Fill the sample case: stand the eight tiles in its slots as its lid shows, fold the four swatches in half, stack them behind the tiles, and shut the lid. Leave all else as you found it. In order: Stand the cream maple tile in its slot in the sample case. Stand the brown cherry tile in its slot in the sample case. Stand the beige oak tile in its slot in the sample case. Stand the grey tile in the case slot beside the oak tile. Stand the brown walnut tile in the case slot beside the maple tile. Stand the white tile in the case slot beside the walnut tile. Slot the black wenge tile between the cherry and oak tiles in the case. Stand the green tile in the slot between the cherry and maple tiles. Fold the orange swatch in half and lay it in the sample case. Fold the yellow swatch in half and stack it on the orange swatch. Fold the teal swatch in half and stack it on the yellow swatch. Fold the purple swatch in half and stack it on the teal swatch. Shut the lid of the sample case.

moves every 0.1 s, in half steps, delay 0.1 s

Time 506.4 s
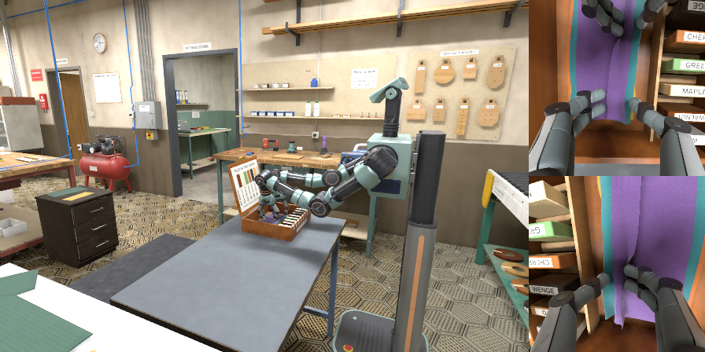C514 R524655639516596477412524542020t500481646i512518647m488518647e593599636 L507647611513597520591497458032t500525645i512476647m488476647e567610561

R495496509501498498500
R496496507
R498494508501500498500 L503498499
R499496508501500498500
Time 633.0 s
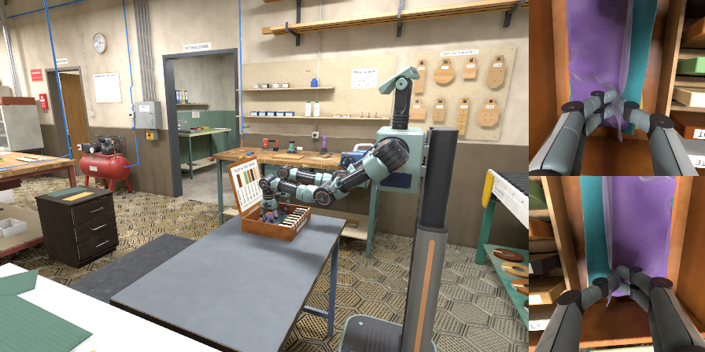C514 R525654648491600496410494543000t500493643i512506645m488506645e606600627 L508653612503598521591507458000t500505644i512494646m488494646e572598554

R508502496498498508500 L508502496506502502500
R507500498t500505499i500496499m500496499 L506500495t500495498i500505498m500505498
R507498498499500497500t500498501i500502500m500502500 L508500496501500498500t500503500i500499500m500499500
R508498496496500492500t500493502i500506501m500506501 L508496496497500495500t500508502i500494501m500494501
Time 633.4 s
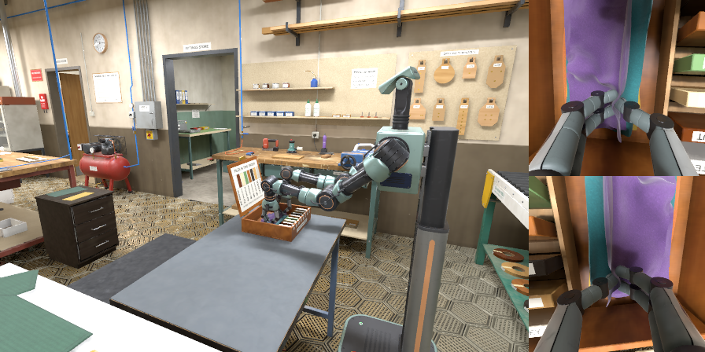C514 R526654648489599494409492542000t500493643i512507646m488507645e609602627 L509654612503597524590508457000t500506644i512493646m488494646e574600553

R508496496496500492500t500491502i500508501m500507501 L506496495496500492500t500508502m500494501
R507494498496500492500t500491501i500508501m500508501 L506494495497498491500t500510502i500492501m500491501
R507494498496500492500t500495501 L508496496497498491500t500505500i500496500m500495500
R508494496495500490500t500496500i500505500m500505500 L509494497497500491500t500506500i500494500m500494500
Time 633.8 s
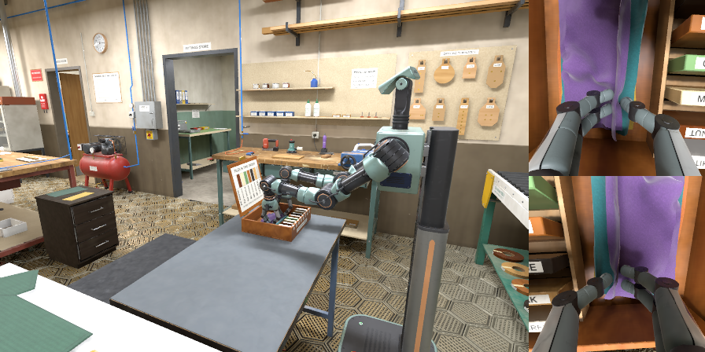C514 R527654647494599491409498542014t500483645i512515646m488515646e607600628 L510654611508597521591501458013t500516646i512486647m488486647e571598554

R508496496495500490500t500496500i500505500m500505500 L508496496494502492500t500503500i500497500m500497500
R507494498497500491500t500496500i500505500m500505500 L508496496494500492500t500505500i500494500m500495500
R508496496496500492500t500497500 L508494496496500492500i500496500
R505496497496500492500 L505494497497500491500
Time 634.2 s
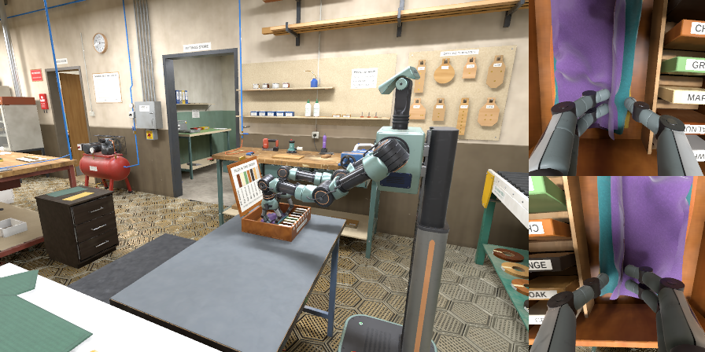C514 R528653646501599488409506542023t500479645i512520646m488520646e604597630 L511653611514597518590494458022t500521646i512481647m488481646e569595554

R505496497496500492500 L503494499497500491500
R503494499496500492500 L503494499496500492500
R504492499497500495500 L503494497497500495500
R504488499499500496500 L505490497499500496500
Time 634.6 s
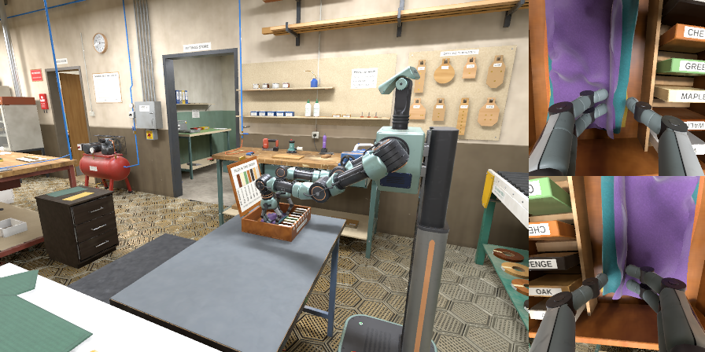C514 R529653646506599486410512542025t500479645i512521646m488521646e602593632 L511652611520597515590488458025t500522645i512480647m488480647e565590555

R506488495499500496500 L506488495499500496500
R506486495499500497500 L508486496499500497500
R506484495 L506484495
R507480498 L507480498
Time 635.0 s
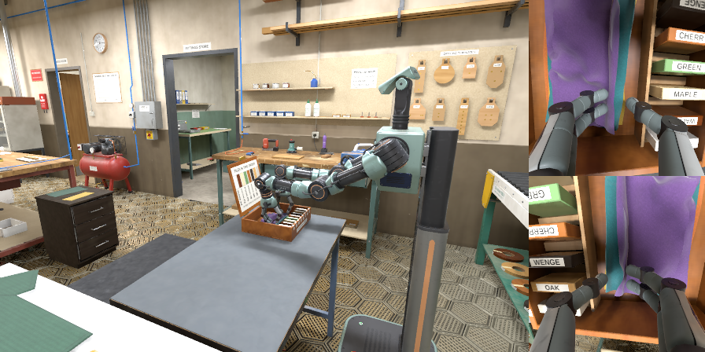C514 R529650646508599485410514542025t500479645i512521646m488521646e601592632 L512650610522597515590486458025t500522645i512480647m488480647e565590555

R507476498 L507476498
R505474497501500503500 L505474497501500503500
R503470497 L505470497
R503466499501500503500 L503466497503500505500
